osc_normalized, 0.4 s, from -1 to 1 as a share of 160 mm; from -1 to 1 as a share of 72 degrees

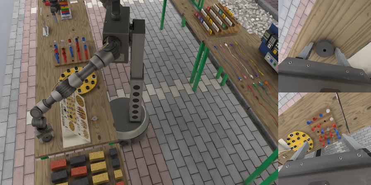R 566 -283 1217, 0 0 -100, 0 -100 0, 110. L 518 637 817, 0 -1 -100, -77 -64 0, 72. Base. Camera -73 1506 2343, -3 -66 -75, -100 0 4

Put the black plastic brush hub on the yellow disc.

[0.000, 0.000, 0.000, 0.000, 0.000, 0.000, -1.00, 0.000, -0.001, -0.003, 0.000, 0.000, 0.000, 0.31, 0.000, 0.000, 0.000]
